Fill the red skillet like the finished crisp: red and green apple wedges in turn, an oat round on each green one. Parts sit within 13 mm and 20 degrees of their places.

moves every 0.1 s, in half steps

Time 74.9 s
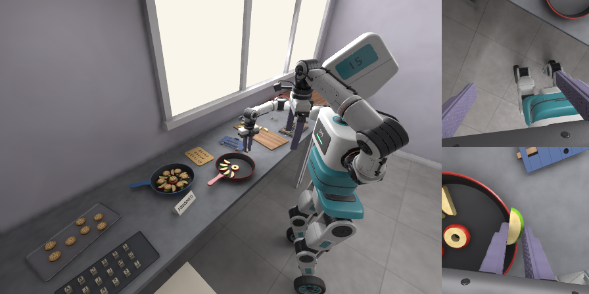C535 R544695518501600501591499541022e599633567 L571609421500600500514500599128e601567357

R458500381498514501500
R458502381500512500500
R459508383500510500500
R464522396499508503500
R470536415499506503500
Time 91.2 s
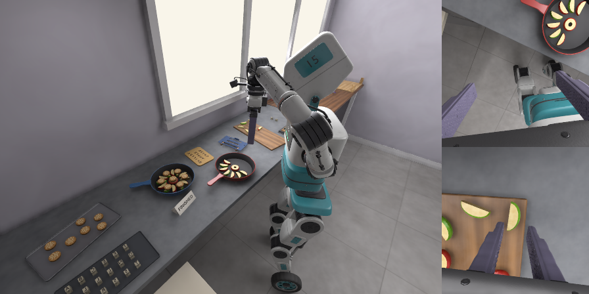C535 R571695652500600501585499553037e621628595 L533609430500600500517500598128e560567365

hold
R500514500
R497530499
R497544499498500501500
R500550500
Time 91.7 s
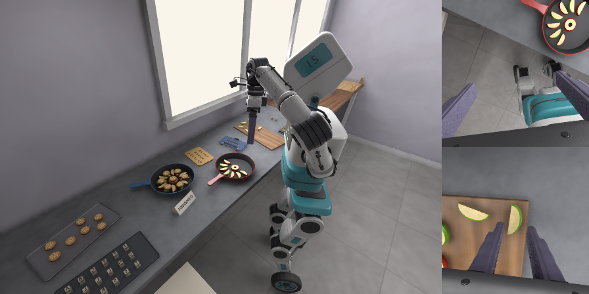C535 R571701652500600500585500553037e620629596 L532609430500600500517500598128e560567365

R500544500
R500534500
R500522500
R500514500
hold
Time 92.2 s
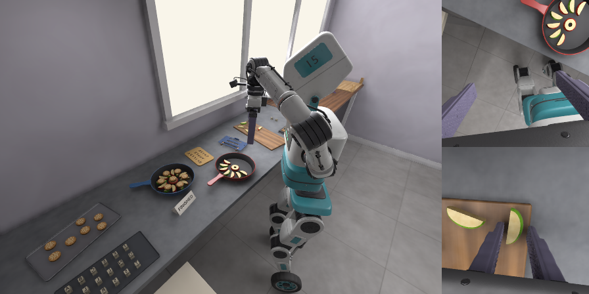C535 R571709652500600500585500553037e619630595 L532609430500600500517500598128e560567365

hold
R500500500500502500483
hold
hold
hold
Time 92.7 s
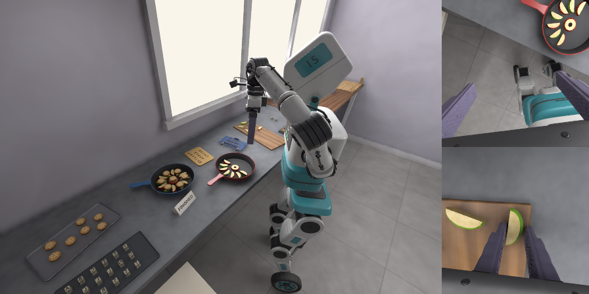C535 R571710652500600500586500552022e619630595 L532609430500600500517500598128e560567365

hold
hold
R500498500
R500494500
R500486500
R500474500
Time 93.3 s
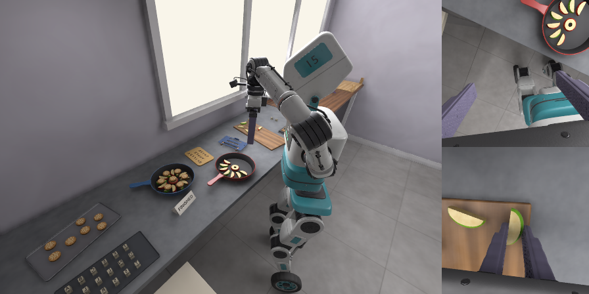C535 R571707652500600500585500552022e619630595 L532609430500600500517500598128e560567365

R500464500
R500462500
R500466500
R500480500
R500494500
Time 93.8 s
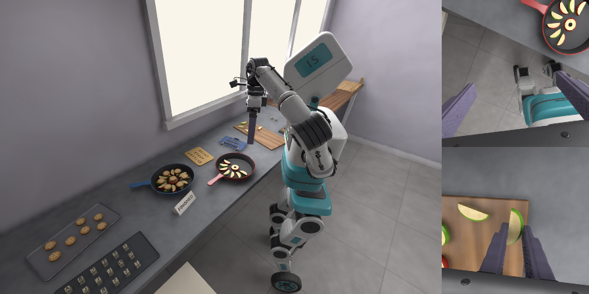C535 R571700652500600500585500552022e620628595 L533609430500600500517500598128e560567365

hold
hold
R496490491500498500500
R494482479500496500500
R486480454500496500500
R477484427500494500500
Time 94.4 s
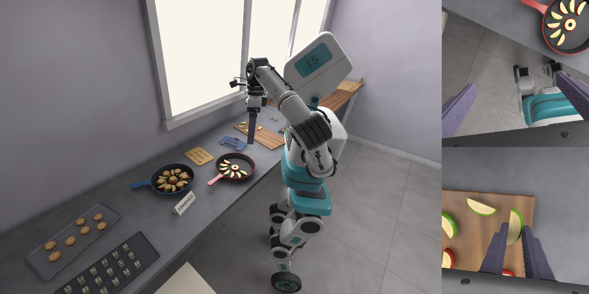C535 R569696646500600500584500554022e624627595 L533609430500600500517500598128e560567365

R470490404500490500500
R465494387498488501500
R466498380497488499500
R467500377497486499500
R467502377498482501500
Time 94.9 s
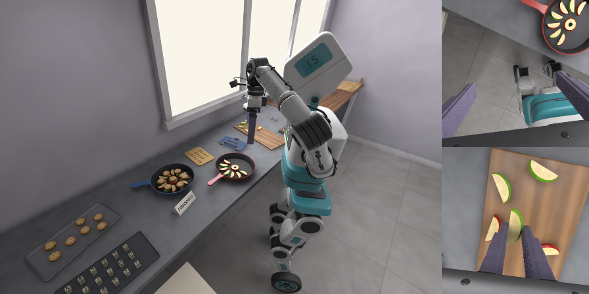C535 R560695616500600501578499563022e632624594 L533609430500600500517500598128e560567365

R469502377498480501500
R471500376497478499500
R472500378497478499500
R472500378498478501500
R475500376498478501500
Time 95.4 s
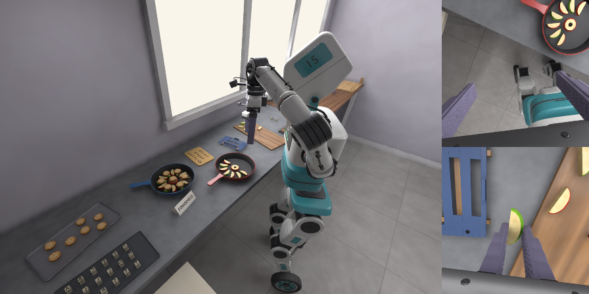C535 R553695582500600501563499578022e626626595 L532609430500600500517500598128e560567365

R477500375497478499500
R478500377497476499500e428520503
R480500376498476501500e419518496
R482500376498478501500e410522491
R484502377497480499500
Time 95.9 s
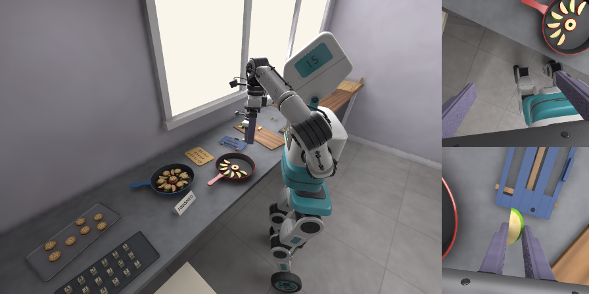C535 R547695547500600501544500590022e605632594 L533609430500600500517500598128e560567365

R484500377497480499500
R486500376498482501500
R490500375500484500500
R491504376500486500500
R490510381497488499500
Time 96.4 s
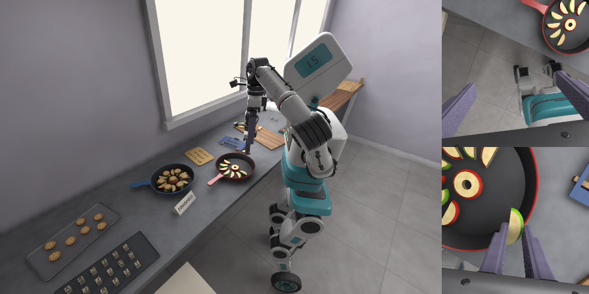C535 R544696512500600501529499596022e573640580 L532609430500600500517500598128e560567365

R494522395497492499500e419516427
R496538415498494501500e444522436
R497548445e473528459
R499552472498496501500
R500544489
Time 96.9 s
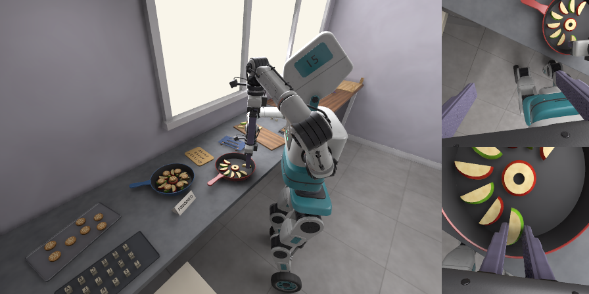C535 R543706493500600501523499597022e559646565 L533609430500600500517500598128e560567365

R499534498
R500522500
R500514500500500500505
hold
R500502500
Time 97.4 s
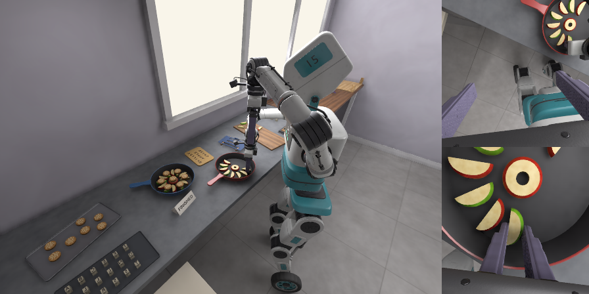C535 R543712492500600500523500597022e560649565 L532609430500600500517500598128e560567365

hold
R501500502
hold
hold
hold
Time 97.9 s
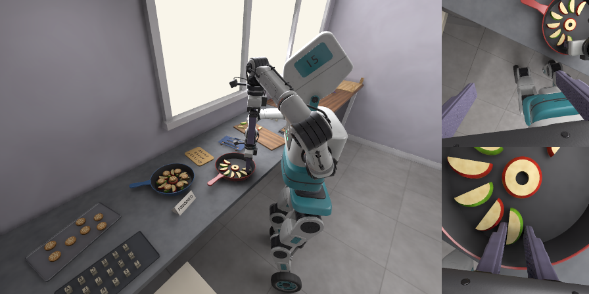C535 R543712492500600500523500597027e561649565 L532609430500600500517500598128e560567365

R500484500
R499466503
R500448511500502500500
R502438525500506500510
R504444557500510500500
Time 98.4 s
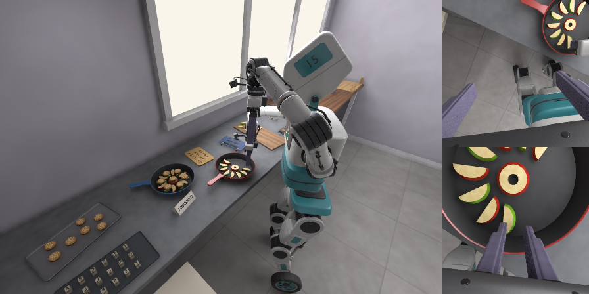C535 R543700497500600500526500597027e561644567 L532609430500600500517500598128e560567365

R506458588500514500500
R507476612500518500500
R508490626500524500500
R512498631499528498500
R514502630501532497500
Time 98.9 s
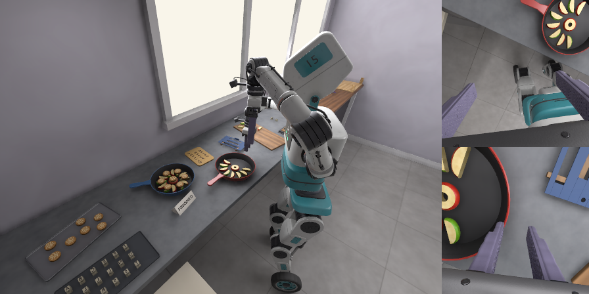C535 R546695530500600499547501588037e587637588 L533609430500600500517500598128e560567365

R514502630502536499500
R514500630502536499500
R517500631502536499500
R521500630502536499500
R522500629503536501500
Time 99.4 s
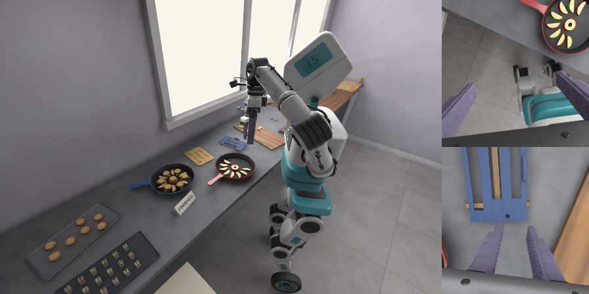C535 R550695566500600499574500567037e617629595 L533609430500600500517500598128e560567365

R523500631503534501500
R523500631500530500500
R525502626500526500500
R525506613502520499500
R521508595503516501500
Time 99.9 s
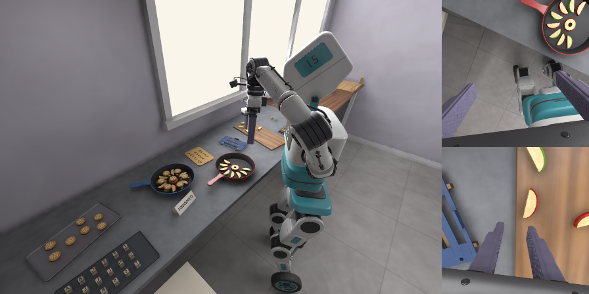C535 R557696600500600499589501546037e631624594 L533609430500600500517500598128e560567365

R515512563503510501500
R508514536502506499500
R502510516
hold
hold
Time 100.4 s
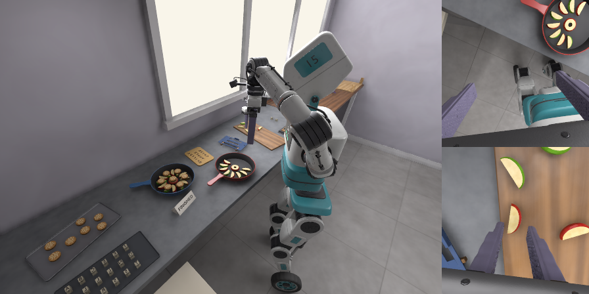C535 R558698608500600500591500542037e632623594 L532609430500600500517500598128e560567365

hold
hold
R500512500
R500524500
R499534498
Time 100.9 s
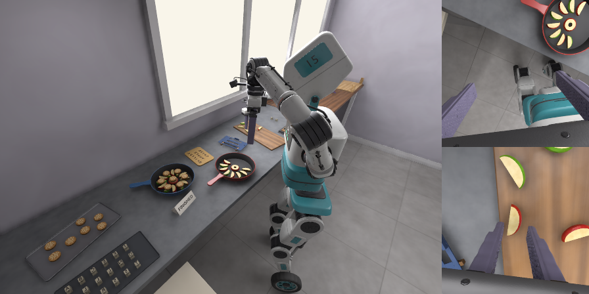C535 R558702608500600500591500543037e631624594 L533609430500600500517500598128e560567365

R499538498
R500534500
R500526500
R500518500
R500512500
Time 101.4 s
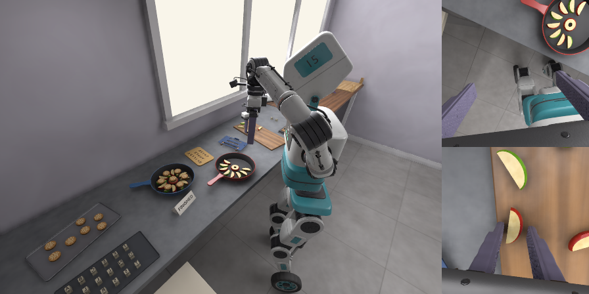C535 R559709607500600500590500543037e630625595 L532609430500600500517500598128e560567365

R500506500
hold
hold
R500500500500500500482
hold
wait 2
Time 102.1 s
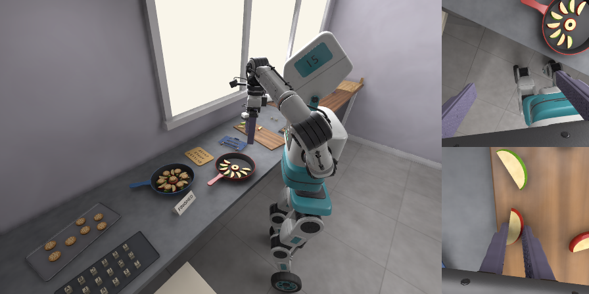C535 R559710607500600500590500543022e630625595 L532609430500600500517500598128e560567365

hold
hold
R498496501
R498490501
R500480500
R502468499
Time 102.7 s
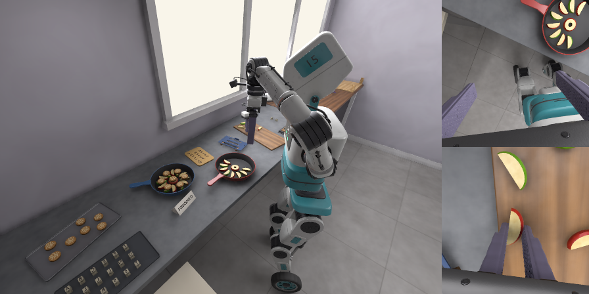C535 R558706607500600500591500543022e630624595 L532609430500600500517500598128e560567365

R500462500
R500464500
R500472500
hold
hold
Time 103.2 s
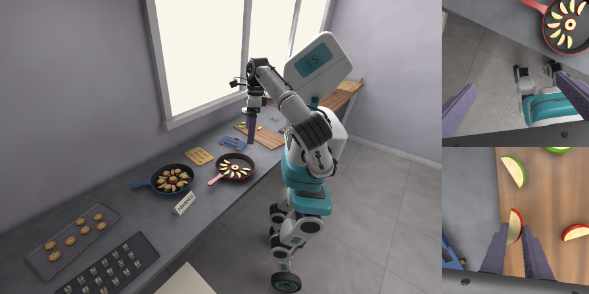C535 R558700607500600500590500543022e632623594 L533609430500600500517500598128e560567365

R500500500
hold
R498494496500498500500
R497486488500494500500
R493482466500488500500
R488482438500480500500
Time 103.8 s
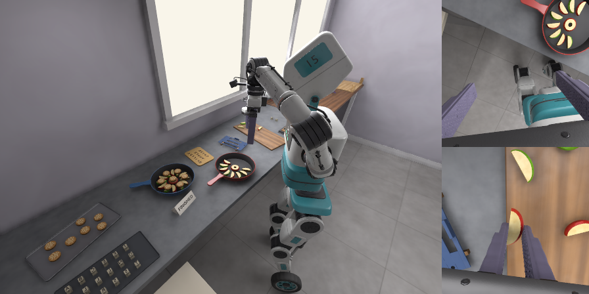C535 R557697602500600500587500549022e632623594 L533609430500600500517500598128e560567365

R482486412500472500500
R478492392500466500500
R478498382500458500500
R478500377498450501500
R478500377497446499500
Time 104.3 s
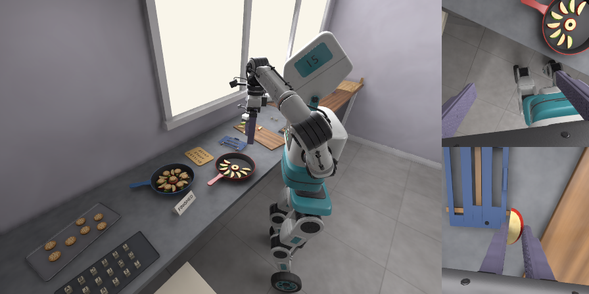C535 R552695571500600500561500579022e624627595 L533609430500600500517500598128e560567365

R478500377499444498500
R480500376500444500500
R482500378498444501500e412532491
R482500378498444501500e398532479
R482500378498446501500e389532467
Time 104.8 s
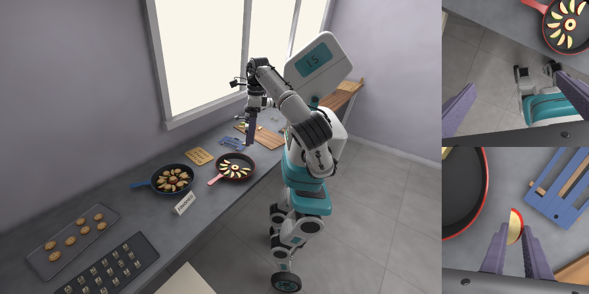C535 R547695536500600501511499599022e599637592 L533609430500600500517500598128e560567365

R484502377497450499500
R485506379499456498500
R486516387500464500500
R489530405498472501500
R494544431498482501500
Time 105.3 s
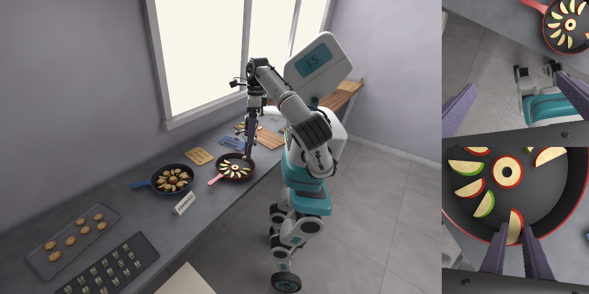C535 R543700506500600501475499597022e570646576 L532609430500600500517500598128e560567365

R495552461498490501500
R498550484498494501500
R500538496
R500526500
R500518500
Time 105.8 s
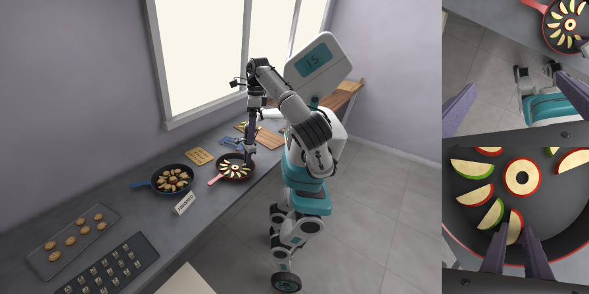C535 R543711503500600500472500596022e569652572 L533609430500600500517500598128e560567365

R500510500500500500505
R500504500
hold
R500500500
hold
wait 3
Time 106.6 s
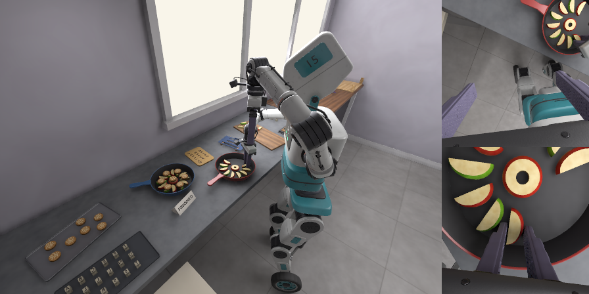C535 R543712503500600500472500596027e569653572 L532609430500600500517500598128e560567365

R500486500
R501468502
R499450509
R501440523500502500510
R503444549500506500500
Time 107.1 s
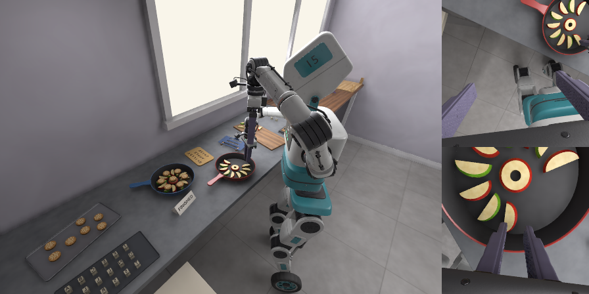C535 R543700507500600500473500596027e569648574 L532609430500600500517500598128e560567365

R504456578500510500500
R506474604500512500500
R505488619500514500500
R506496625499518498500
R505500628502522499500
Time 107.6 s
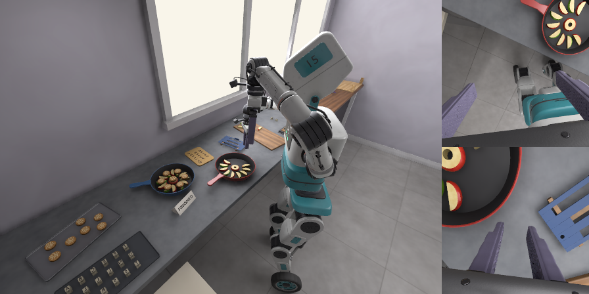C535 R544695538500600499487501599037e593639590 L533609430500600500517500598128e560567365

R504502626502524499500
R506500625500524500500
R506500627500524500500
R506500627502526499500
R504500626503526501500
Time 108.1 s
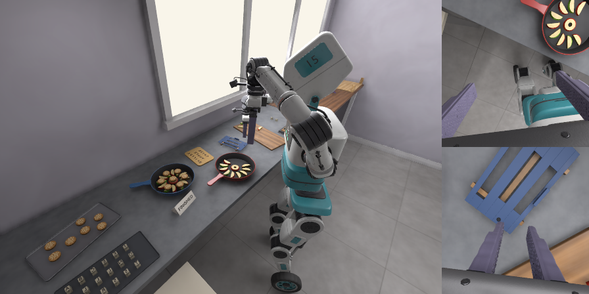C535 R545695573500600499511501599037e615631595 L533609430500600500517500598128e560567365

R504502626503524501500
R506500625502524499500
R506500625502524499500
R504502626503520501500
R503502624503516501500
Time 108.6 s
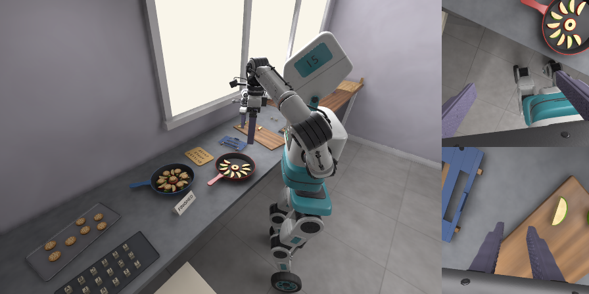C535 R547695608500600499532501595037e621629595 L533609430500600500517500598128e560567365

R503506609502512499500
R502510590502510499500
R502512562e483502500
R498514533503504501500
R497508514
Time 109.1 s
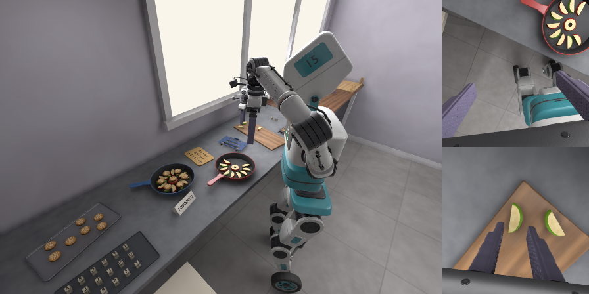C535 R547698627500600499539501592037e616630595 L533609430500600500517500598128e560567365

R499504503502500499500
hold
hold
hold
hold
R500512500
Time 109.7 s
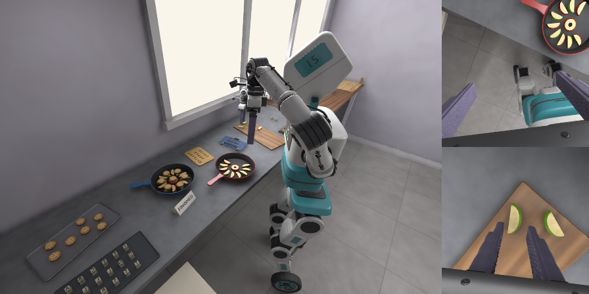C535 R547698627500600500539500592037e615631595 L532609430500600500517500598128e560567365

R500524500
R501534497
R499538498
R500534500
R500526500
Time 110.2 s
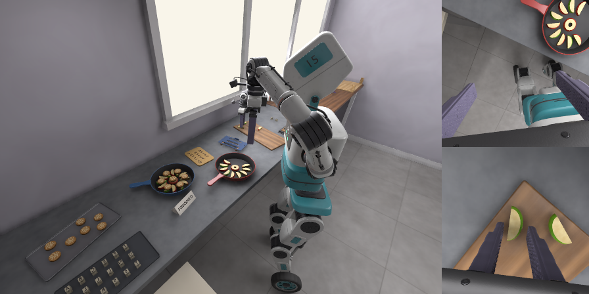C535 R547707626500600500539500592037e615632595 L532609430500600500517500598128e560567365

R500518500
R500512500
R500506500
hold
hold
R501500502500500500482
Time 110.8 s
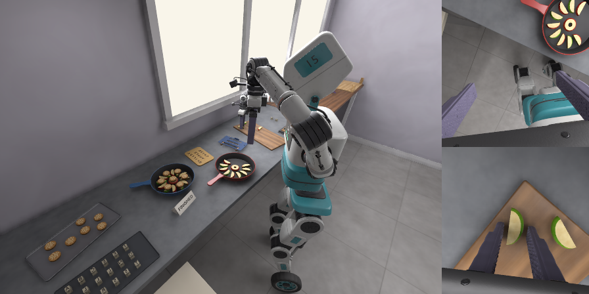C535 R547710626500600500539500592037e615633595 L532609430500600500517500598128e560567365

hold
hold
hold
R500498500
R500494500
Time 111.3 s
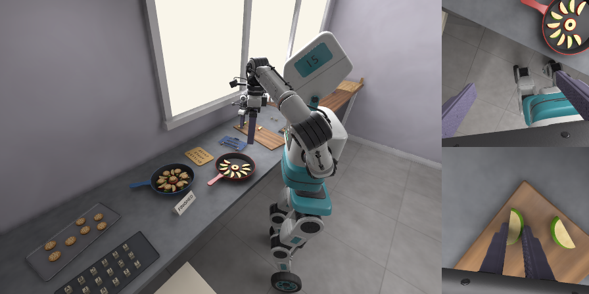C535 R547710627500600500539500592022e615633595 L532609430500600500517500598128e560567365

R500486500
R500474500
R500464500
R500462500
R500466500
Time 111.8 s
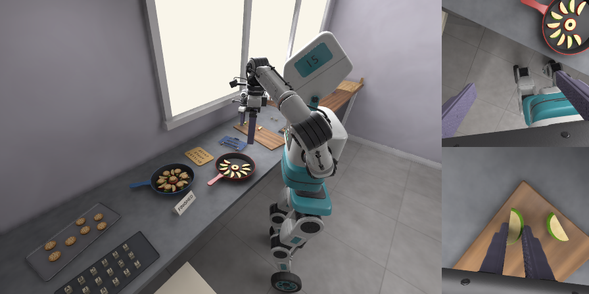C535 R547702627500600500539500592022e615631595 L533609430500600500517500598128e560567365

R500478500
R500494500
hold
hold
R498490490500496500500
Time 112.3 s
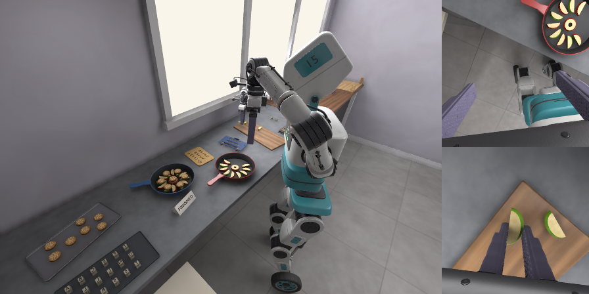C535 R547699626500600500539500592022e615631595 L532609430500600500517500598128e560567365

R498480473500492500500
R494480444500486500500
R492484417500482500500
R490490392500474500500
R488496375498468501500
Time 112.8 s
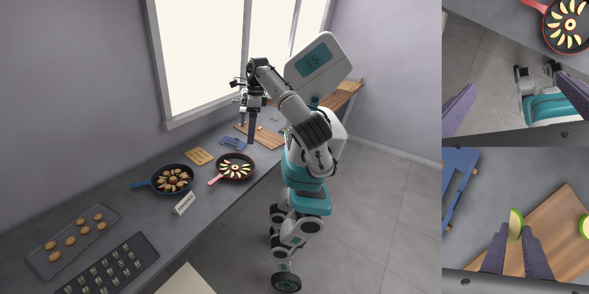C535 R545695605500600501521499598022e620629596 L533609430500600500517500598128e560567365

R488500369497462499500
R487500367497456499500
R487500367497452499500
R488500369500452500500
R487500367498452501500e445514497
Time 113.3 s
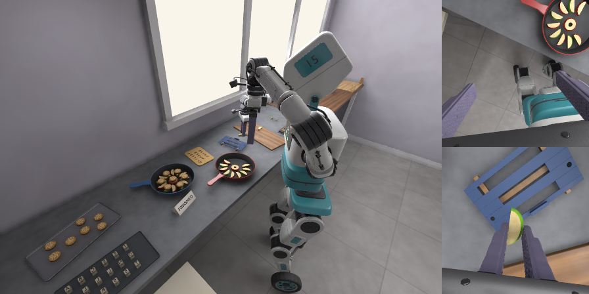C535 R542695568500600501477499597022e614632595 L533609430500600500517500598128e560567365

R488500369497452499500e432520491
R488500369497454499500e418528484
R488502369497456499500e408532475
R488500369500460500500e400530467
R488504371500464500500
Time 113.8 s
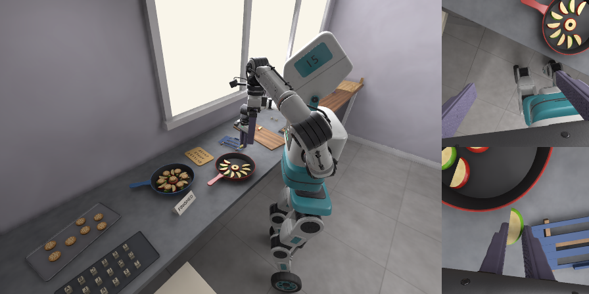C535 R539695531500600501439499580022e590639589 L532609430500600500517500598128e560567365

R487518384498472501500
R490534401497478499500
R494550433497486499500
R496556465498492501500
R498548486
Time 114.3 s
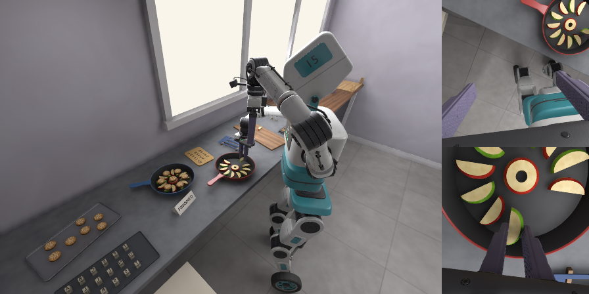C535 R538707512501600500428500569022e573648577 L532609430500600500517500598128e560567365

R500536496
R500524500
R501516502500500500505
R499508503
hold
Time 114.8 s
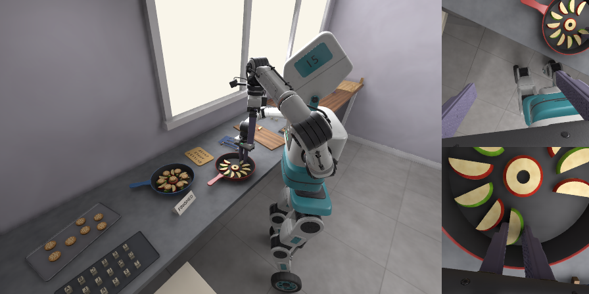C535 R538712512500600500428500569022e574651577 L532609430500600500517500598128e560567365

R500500500
hold
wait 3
R500486500
R501470502
R501452508
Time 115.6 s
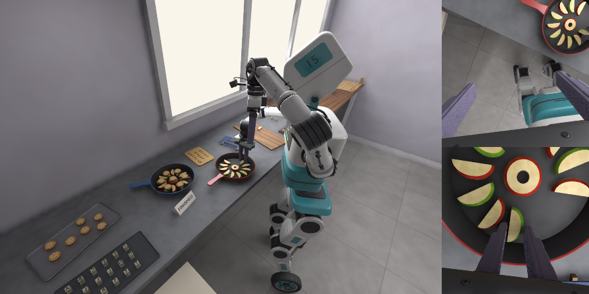C535 R538709512500600500428500569027e573650577 L532609430500600500517500598128e560567365

R506440519500500500510
R516444543500498500500
R526456569
R534472594
R538488610500498500500
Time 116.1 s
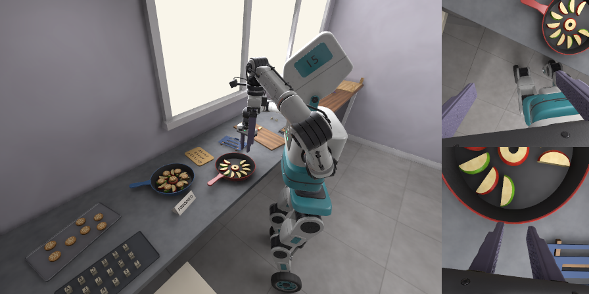C535 R543696527500600500427500568037e586641587 L532609430500600500517500598128e560567365

R542496614
R545498616502498499500
R547500615502496499500
R547502615
R549502614502496499500
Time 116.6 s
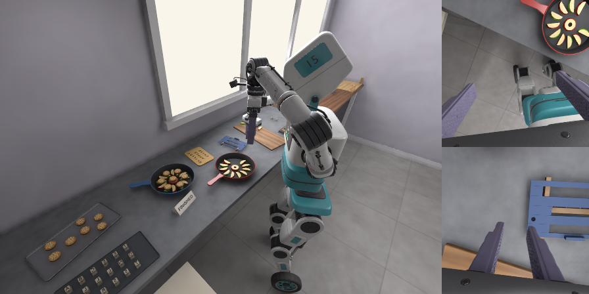C535 R555695559500600500425500566037e621629595 L533609430500600500517500598128e560567365

R549500614
R551500613502496499500
R552500613e573464479
R554500612500496500500e558476478
R554500612e550480480
